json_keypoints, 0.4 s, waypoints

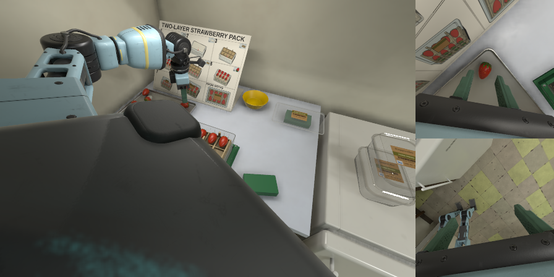R 330 -373 200, 0 0 -100, 0 -100 0, 110. L 421 627 64, 1 1 -100, -44 -90 -1, 42. Base. Head 53 50. Camera 124 62 527, 39 52 -76, 80 -60 0
{"right": {"points": [330.4, -373.2, 320.0, 330.4, -308.2, 200.0, 330.5, -438.2, 200.0]}, "left": {"points": [419.8, 625.8, 184.5, 407.1, 598.7, 64.2, 434.3, 654.5, 64.8]}, "base": [0.0, 0.0, 0.000], "head": [0.928, 0.866]}

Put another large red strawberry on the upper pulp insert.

{"left": {"points": [419.7, 625.9, 152.0, 404.8, 601.6, 31.8, 436.5, 651.5, 32.3]}}
